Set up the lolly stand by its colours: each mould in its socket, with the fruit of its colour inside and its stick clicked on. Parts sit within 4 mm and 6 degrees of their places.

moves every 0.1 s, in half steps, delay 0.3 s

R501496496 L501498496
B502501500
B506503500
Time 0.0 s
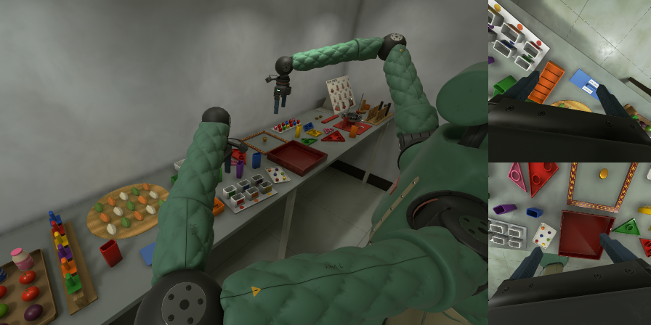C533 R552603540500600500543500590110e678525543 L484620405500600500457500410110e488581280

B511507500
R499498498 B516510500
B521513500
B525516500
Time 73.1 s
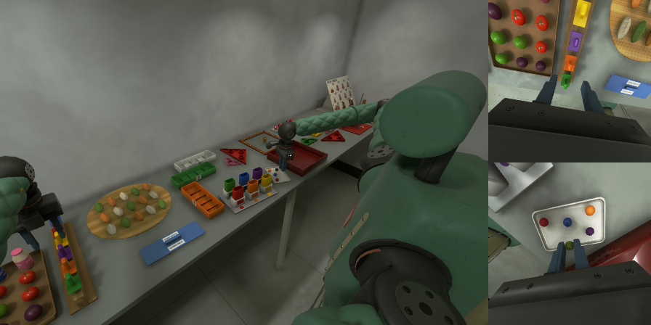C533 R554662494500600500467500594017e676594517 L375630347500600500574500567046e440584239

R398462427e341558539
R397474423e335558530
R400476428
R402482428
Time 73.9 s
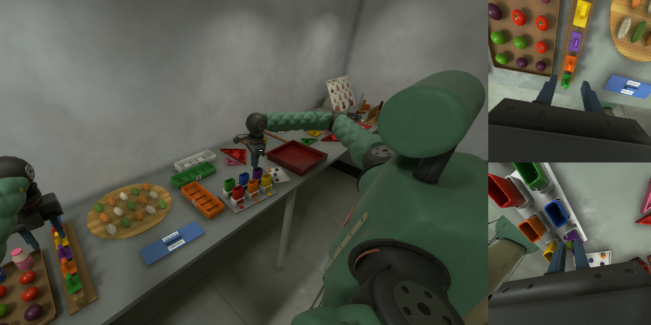C533 R515647468500600500467501594017e624613528 L375630347500600500574500567046e440584239

R441520455
R470524477
R494524492
R502514500
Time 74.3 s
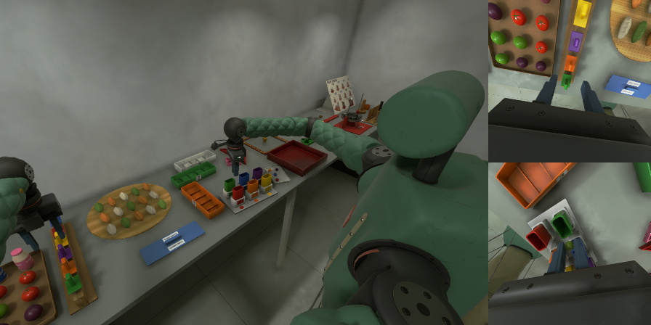C533 R493648453501600500467501594017e591621524 L374630347500600500574500567046e440584238

hold
hold
R502498500500500500509
hold
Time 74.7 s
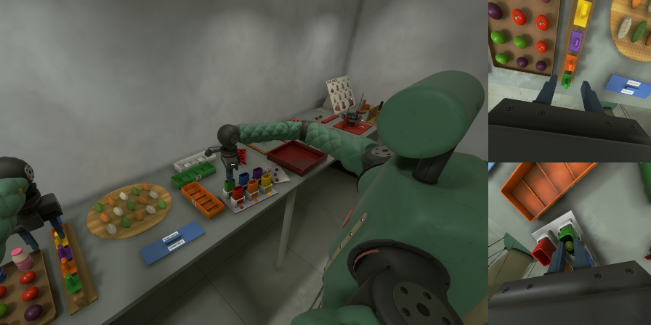C533 R490653451500600500467500594017e590623523 L375630347500600500574500567046e440583238

hold
R502496499
hold
R509484506
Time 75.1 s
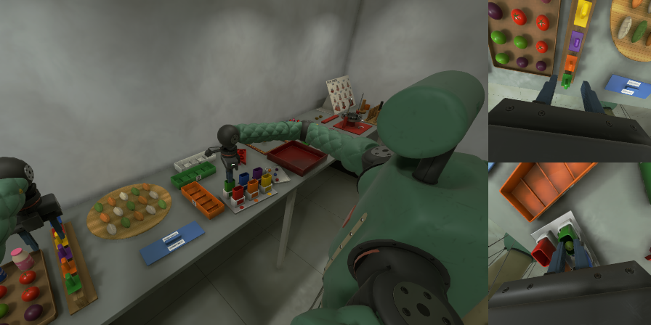C533 R490653451500600500467500594024e590623523 L375630347500600500574500567046e440584238

R519464515e513480507
R543460537
R572468562
R592484581
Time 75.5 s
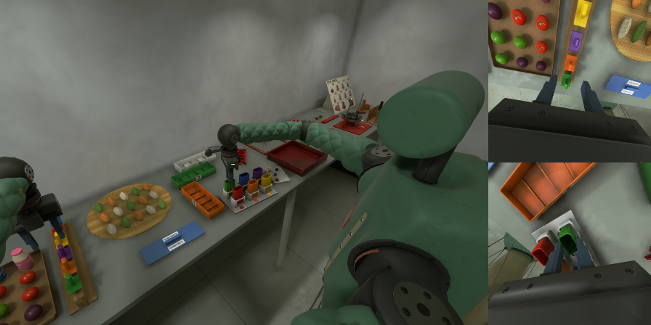C533 R491651452500600500467500594026e592621524 L375630347500600500574500567046e440583238

R597496586
R595506586
R592510583
R592514583
